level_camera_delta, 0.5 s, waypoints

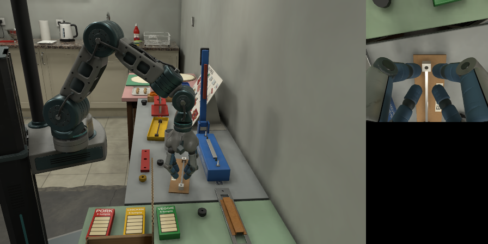R 12 532 836, 0 100 0, -66 0 75, 31, tips 0 -25 157, 24 0 157, 0 25 158, -25 0 157. Base. Camera 608, 1 39 92, 100 -3 0

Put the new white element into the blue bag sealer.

R502550501500500500501t500500501i500500500m500500500r500500500 B500500500
